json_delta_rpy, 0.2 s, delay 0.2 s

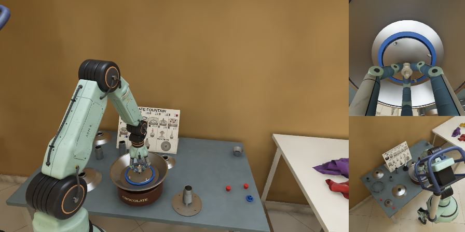R 396 -130 150, 1 -1 -100, 19 98 -1, 17, tips 0 -17 146, 14 8 146, -14 8 146. Base. Camera -441 -356 913, 88 6 -47, 9 -100 4

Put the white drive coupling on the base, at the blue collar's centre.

{"arm": {"position": {"x": 0.1, "y": -0.1, "z": -4.6}, "grip": 0.02}}
